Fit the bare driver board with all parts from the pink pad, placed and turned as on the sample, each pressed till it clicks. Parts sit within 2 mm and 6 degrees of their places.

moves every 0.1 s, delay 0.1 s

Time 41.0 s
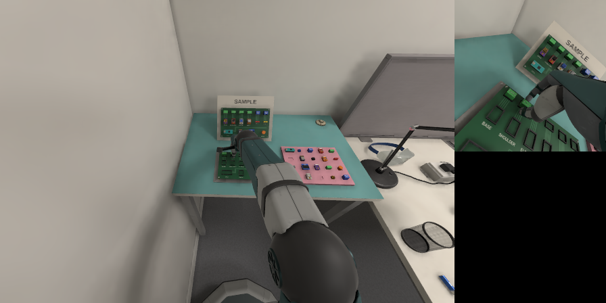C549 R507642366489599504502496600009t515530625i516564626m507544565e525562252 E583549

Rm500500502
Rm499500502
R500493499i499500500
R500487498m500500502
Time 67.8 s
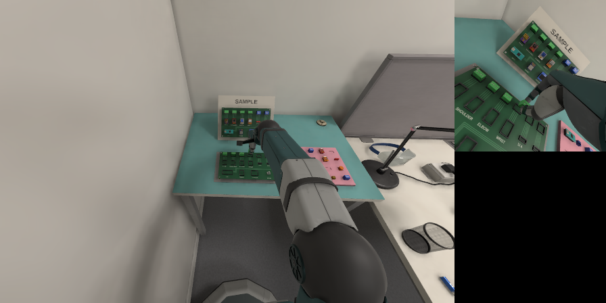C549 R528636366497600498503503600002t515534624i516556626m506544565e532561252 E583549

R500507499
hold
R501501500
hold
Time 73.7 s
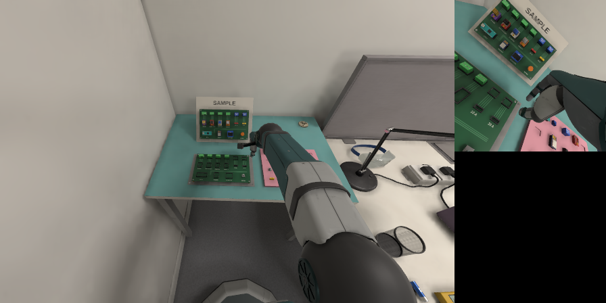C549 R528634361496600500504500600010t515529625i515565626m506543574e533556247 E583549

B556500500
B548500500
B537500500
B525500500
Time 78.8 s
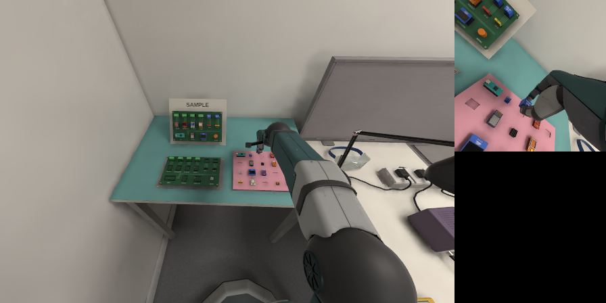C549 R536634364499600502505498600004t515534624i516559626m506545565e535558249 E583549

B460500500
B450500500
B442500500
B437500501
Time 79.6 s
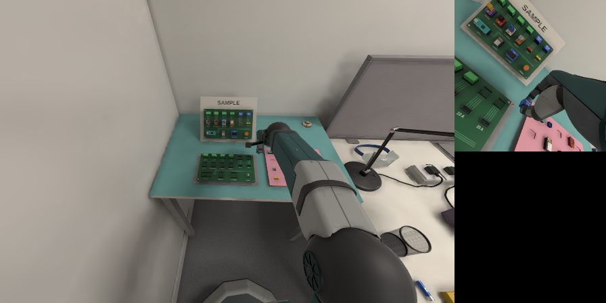C549 R537634364500600502505498600004t515534624i516559626m506545565e536558249 E583549

B463500500
B476500500
B489500500
hold
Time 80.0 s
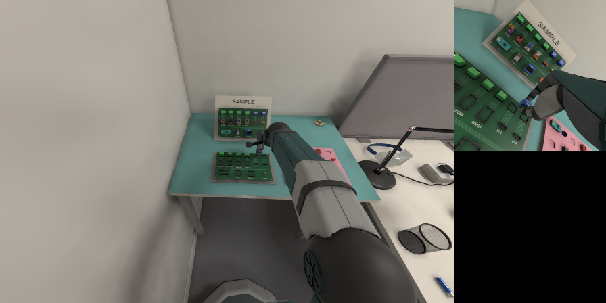C549 R537634364500600503505498600004t515534624i516559626m506545565e536558249 E583549

hold
hold
hold
R499504500501500500500
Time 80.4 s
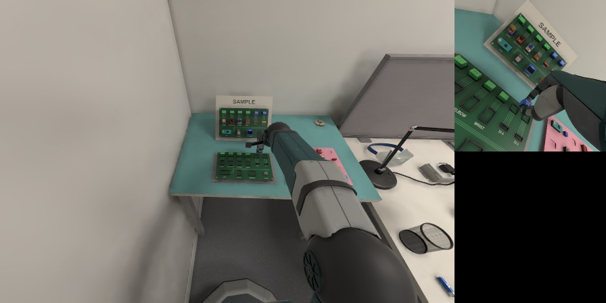C549 R536634364500600502505498600004t515534624i516559626m506545565e535558249 E583549

R499508501502499500500
R499511500502499500500
R499510500
R500507500
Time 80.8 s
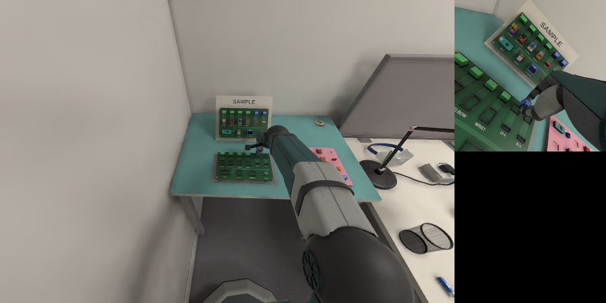C549 R536637365500600504504496600004t515534624i516559626m506545565e535558249 E583549

R500504500500500500500
hold
hold
hold
R499503498503500500500
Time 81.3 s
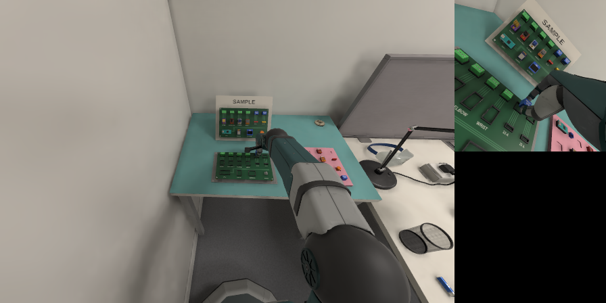C549 R536639365500600505504495600004t515534624i516559626m506545565e535559250 E583549

R498506497505500500500
R498506497
R499504499
R500502500
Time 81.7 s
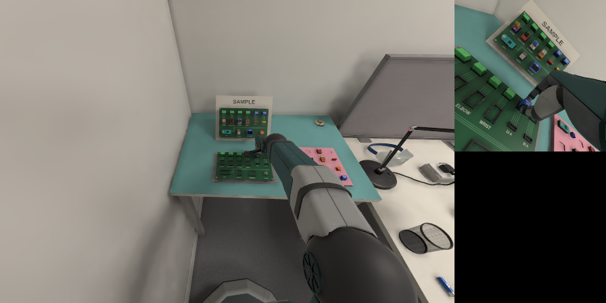C549 R535641364500600509504491599004t515534624i516559626m506545565e535558249 E583549

hold
R500500499
hold
R500500500t500505499i501494498
Rt500502500i500498500
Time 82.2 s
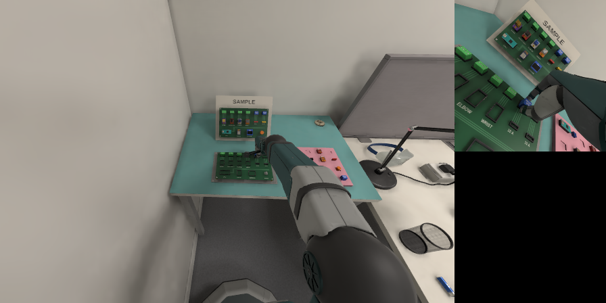C549 R535641364500600509504491599004t515534624i516559626m506545565e535558249 E583549

Rt500499500i500501500
Rt500497500i499503500
Rt500495499i499505499
Rt500494499i499508499m500499503
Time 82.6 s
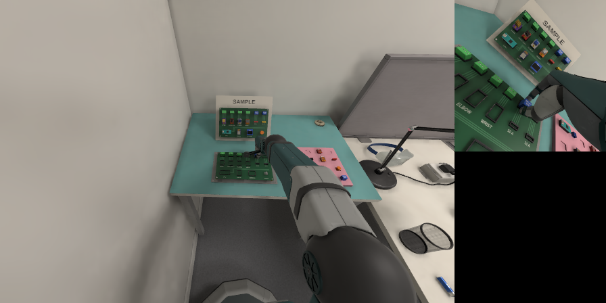C549 R535642364500600509504491599007t515531625i515561626m507545565e535558249 E583549

Rt500497500i500505500m500499505
Ri500502500m500501504
R500499500t500501500i500499500m500501504
R500492500m500500502
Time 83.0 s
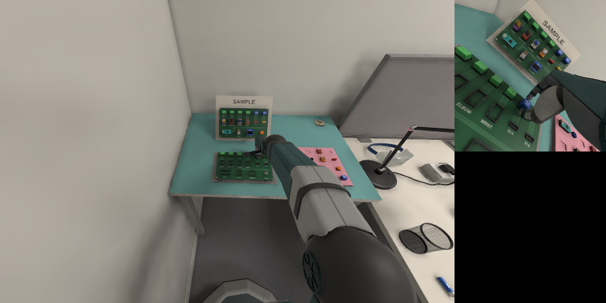C549 R535642364500600509504491599014t515527624i515567626m507544570e535558249 E583549

R500485498499500500500m500500502
R500486491495500500500m500500502
R499493486491500501500
R499498489493501501500
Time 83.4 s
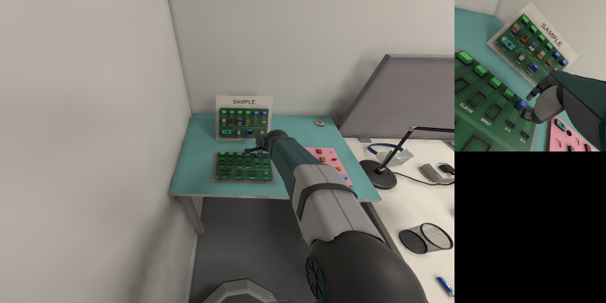C549 R535637362500600505504495600013t515528624i515566626m507544572e535556247 E583549

Rm499499501
hold
Rm500500501
Rm500500501
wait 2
R500503500
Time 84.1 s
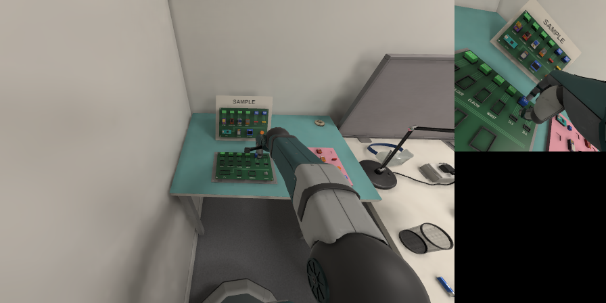C549 R535637360499600500505500600012t515528624i515566626m506543574e535556247 E583549

R500507500
R500512499
R500516497
R500519496
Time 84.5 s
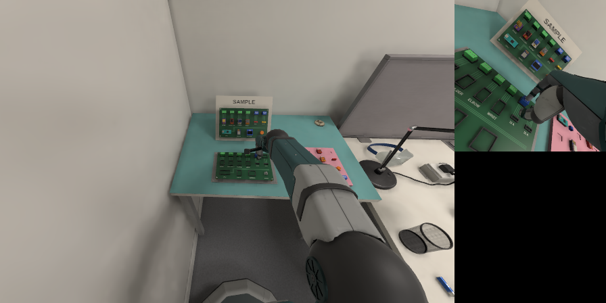C549 R535638360499600502505498600012t515528624i515565625m506543574e535556248 E583549

R500520496
hold
R501518497
R501508498
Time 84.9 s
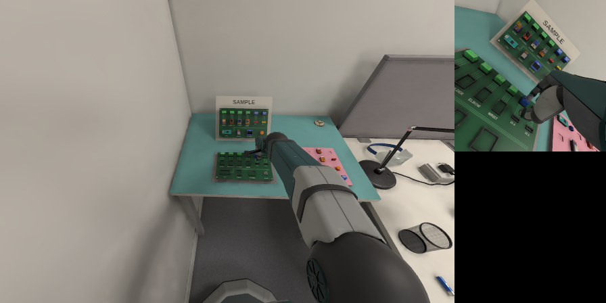C549 R535639361499600504505496600012t515528624i515566625m506544575e535556248 E583549

R501497499
R501489500
R500484500
R500488500
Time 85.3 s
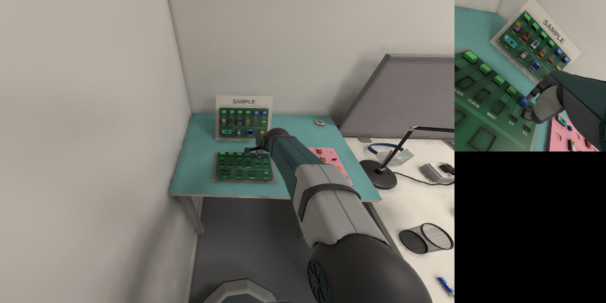C549 R535636360499600501505499600012t515528624i515566626m506544575e535556246 E583549

R500495500
hold
hold
hold
B506500500
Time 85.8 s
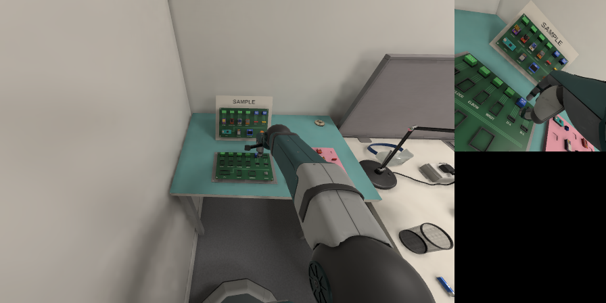C549 R535634360499600500505500600012t515528624i515566626m506544574e535555246 E583549

B518500500
B531500500
B543500500
B552500500
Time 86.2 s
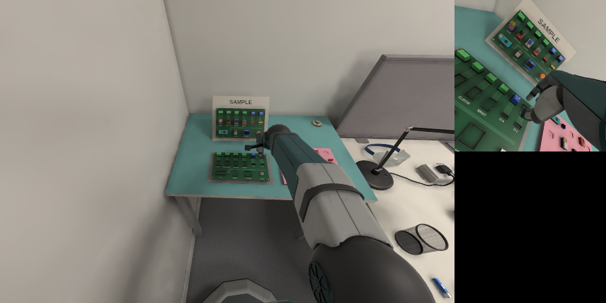C549 R535634360499600500505500600012t515528624i515566626m506544574e535555246 E583549

B559500500
B564500500
B566500500
B565500500
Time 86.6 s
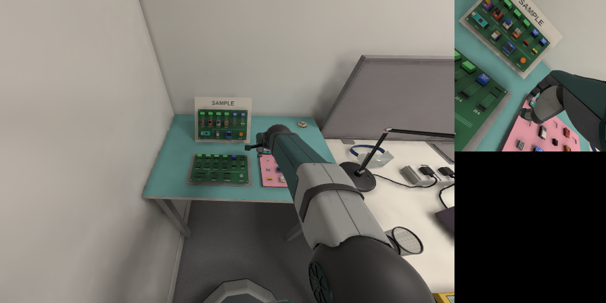C549 R535634360499600500505500600012t515528624i515566626m506544574e535555246 E583549

B561500500
B555500500
B546500500
B535500500
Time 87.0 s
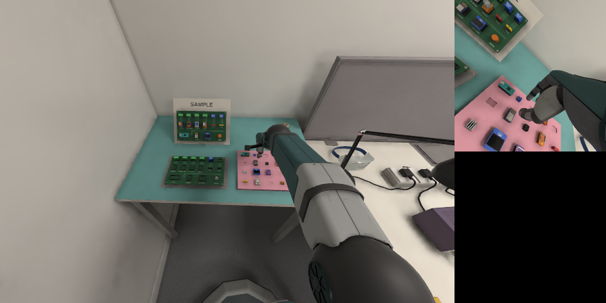C549 R535634360499600500505500600012t515528624i515566626m506544574e535555246 E583549

B522500500
B509500500
hold
hold
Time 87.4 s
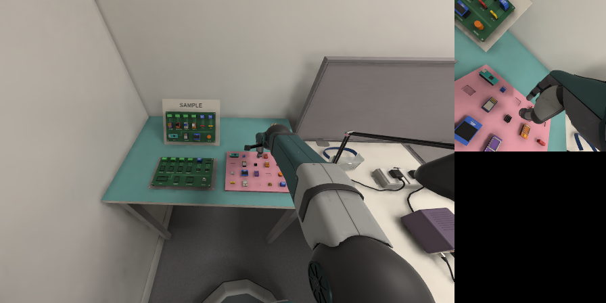C549 R535634360499600500505500600012t515528624i515566626m506544574e534555246 E583549

R512500484500500498500t500499501i500501500 B500500500
R524500467500500497500
R529498459500500496500t500499500
R528499460500499496500
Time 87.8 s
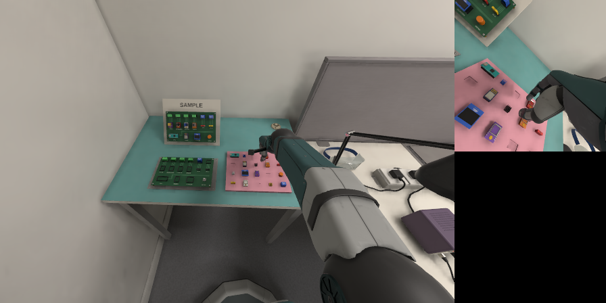C549 R540634353501600500505500600013t515527625i515567626m506544575e536551241 E583549

R529501460499500495500
R530501460499500496500
R528505463499500496500
R524509468499500496500
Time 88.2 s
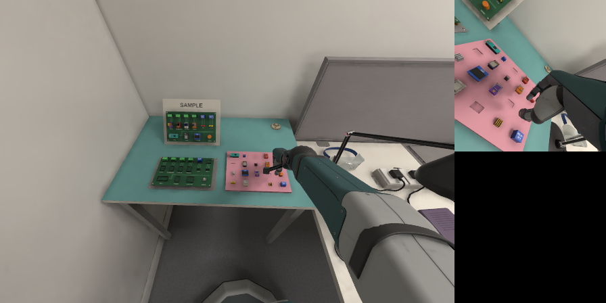C549 R551634336507600501505499600014t515527624i515567626m506544575e539542229 E583549

R515511480
R507511492499500499500
R503508499
hold
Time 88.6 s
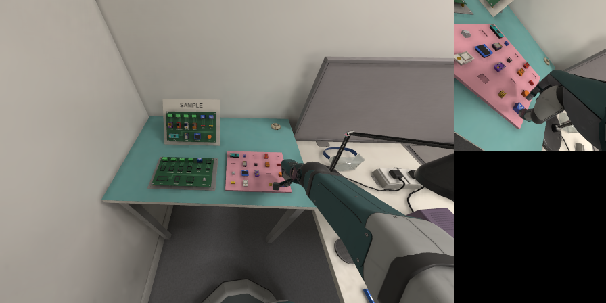C549 R558638327511599500505500600014t515527624i515567626m506544575e540540224 E583549

hold
R500500500
hold
hold
R500500500
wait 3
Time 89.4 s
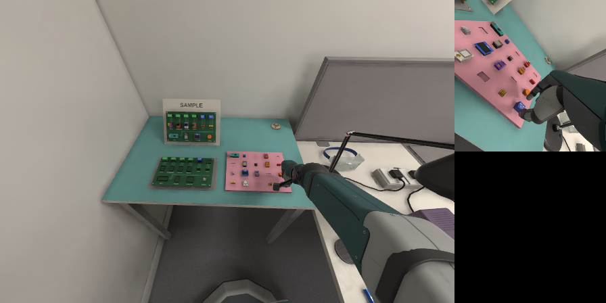C549 R558639327511599499505500600014t515527624i515567626m506544575e540540225 E583549

R500508499
R500515499
R500514499
R500507499
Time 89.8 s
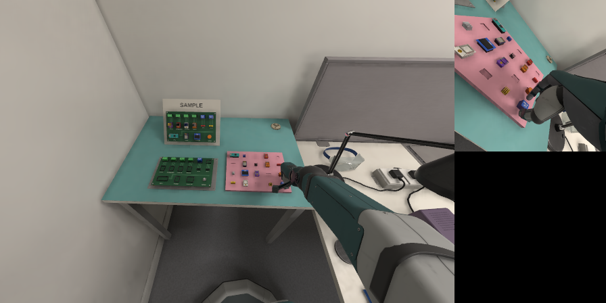C549 R558643327511599499505500600014t515527624i515567626m506544575e540541226 E583549

hold
hold
hold
R500500500t500505500i500494500
hold
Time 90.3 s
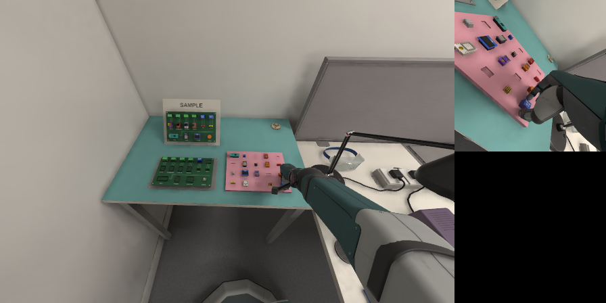C549 R558644327511599499505500600014t515527624i515567626m506544575e541541227 E583549

Rt500505500i500494500
Rt500504500i501494500
Rt500504500i501494500
Rt500501500i500497499
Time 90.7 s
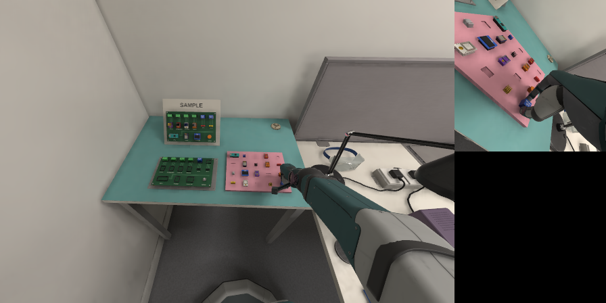C549 R558644327511599499505500600005t515532625i516560626m506544574e541541227 E583549

Rt501504499i501495498m500500498
Rt501507497i501493497m500500497
R500499500t501509498i501493498m500500497
R500496500m500500497
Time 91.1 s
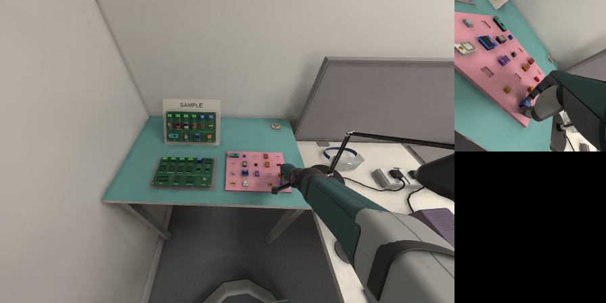C549 R558644327511599499505500600004t515532624i516558625m506544572e541541227 E583549

R500490500t501507498m500500497
R500484500i501492498m500500497
R498480506
R494479518501500501500m500500497
